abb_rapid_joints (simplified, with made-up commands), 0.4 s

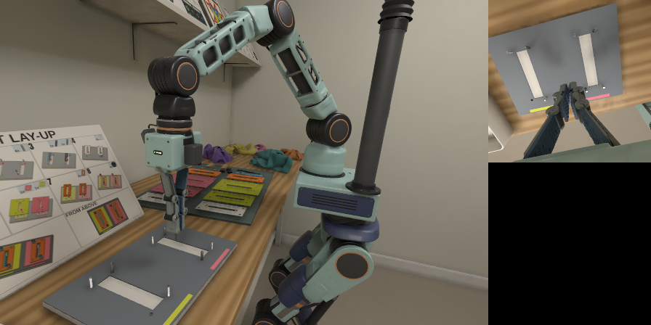R joints -38 37 29 92 -20 56 76, 304 455 114, 0 0 -100, -4 -100 0, 4. Torso joints 335. Base. Camera 47 845 359, 29 -93 -24, -95 -31 6
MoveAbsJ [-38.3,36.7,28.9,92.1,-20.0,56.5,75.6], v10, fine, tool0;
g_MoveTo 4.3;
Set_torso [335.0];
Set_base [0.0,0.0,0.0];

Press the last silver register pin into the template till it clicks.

MoveAbsJ [-50.3,47.8,26.5,73.4,-21.5,63.2,81.8], v300, fine, tool0;
g_MoveTo 0.0;
